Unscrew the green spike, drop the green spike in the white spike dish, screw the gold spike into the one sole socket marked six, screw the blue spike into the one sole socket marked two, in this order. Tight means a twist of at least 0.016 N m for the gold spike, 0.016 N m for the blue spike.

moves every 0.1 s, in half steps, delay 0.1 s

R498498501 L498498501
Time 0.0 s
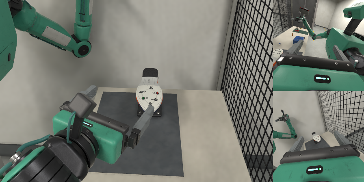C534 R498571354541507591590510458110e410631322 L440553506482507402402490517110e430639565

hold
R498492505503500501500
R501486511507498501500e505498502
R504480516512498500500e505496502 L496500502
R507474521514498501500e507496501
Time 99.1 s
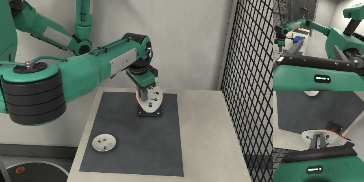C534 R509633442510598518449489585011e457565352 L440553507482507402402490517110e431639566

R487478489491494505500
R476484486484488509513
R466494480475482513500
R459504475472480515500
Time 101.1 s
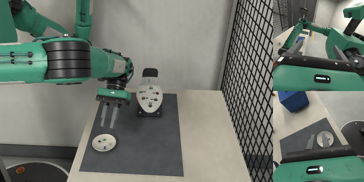C534 R477654424481566427405505530024e465568391 L440553507482507402402490517110e430639566

R486544487479484512500
R491538487484488509500
R493528492491492505500
R497516495496496502500
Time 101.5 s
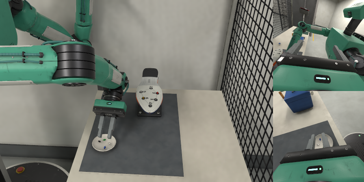C534 R475663421484553417402500519024e465576397 L440553507482507402402490517110e430639566

R498506496498498501500
hold
hold
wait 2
R497508495500500500489
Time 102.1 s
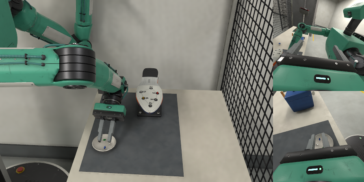C534 R475665421485552416402500518024e465577398 L440553507482507402402490517110e430639566

R495518491
R496522493
R498518496
R497514499e499506510
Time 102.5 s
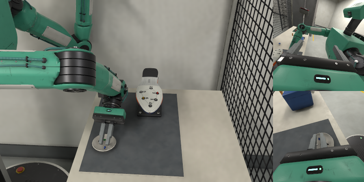C534 R474669420484551416402500518013e465580398 L440553507482507402402490517110e430639566

R497510499
R499506498
R499504498
R499502498
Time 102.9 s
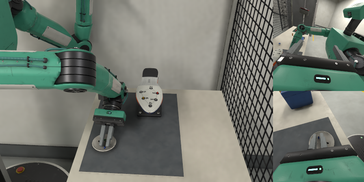C534 R474671420485551416402500518013e465580399 L440553507482507402402490517110e430639566

hold
hold
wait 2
R496500497502500499487
hold
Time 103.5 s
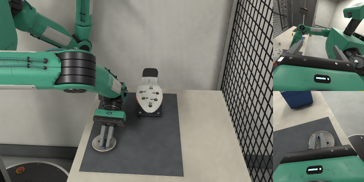C534 R474671420485552416402500518006e465581399 L440553507482507402402490517110e430639566

hold
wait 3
R499492498
R498484501
R501468506505496502500
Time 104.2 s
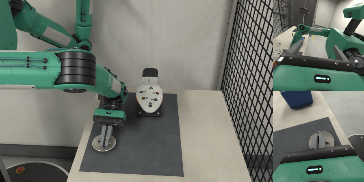C534 R474669420485552416402500518006e465579398 L440553507482507402402490517110e430639566

R503452510510492506500
R510436515518488508500
R515428519526484511500
R520428521529482511500e498438467
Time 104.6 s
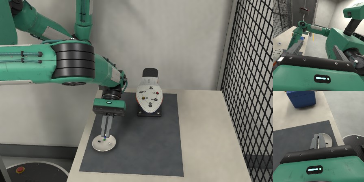C534 R477657424489562422401493508006e465569392 L440553507482507402402490517110e430639566

R523436522530480513500
R525444525530480513500
R527448524530480513500
R529454523529482511500
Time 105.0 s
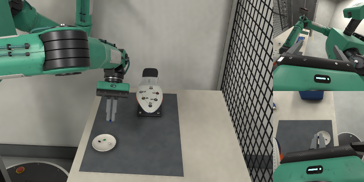C534 R482645429493577436402483491006e464559385 L440553507482507402402490517110e430639566

R530456522529482511500
R532460526530480513500
R532464526530480513500
R534468525529480511500e496498477
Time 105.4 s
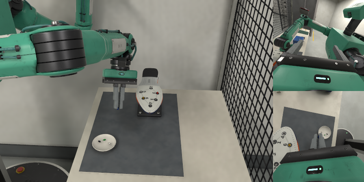C534 R490636435492588454406478473006e463557378 L440553507482507402402490517110e430639566

R534470525529482511500e497498481
R535472526532482512500
R538474527532480512500
R537478525529480511500
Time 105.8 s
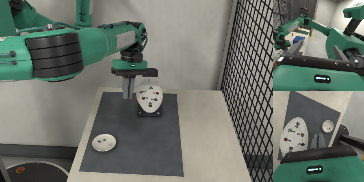C534 R498631441489596473413478455006e463558374 L440553507482507402402490517110e430639566

R537482525529480511500
R538484527532480512500
R538486527532482512500
R538488527529482511500
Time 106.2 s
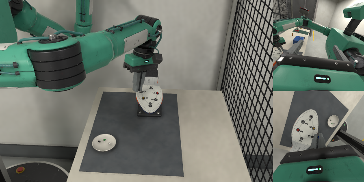C534 R506627447483598493423482439006e463563374 L440553507482507402402490517110e430639566

R539492529529480511500
R538494527531480511500e506526528
R534496525529482511500
R528498519526484511500
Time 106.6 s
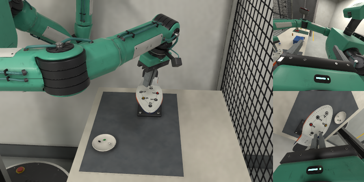C534 R515626453474596511434490426006e465568380 L440553507482507402402490517110e430639566

R518504513520488507500
R510502506514492504500
R501500502508494502500
hold
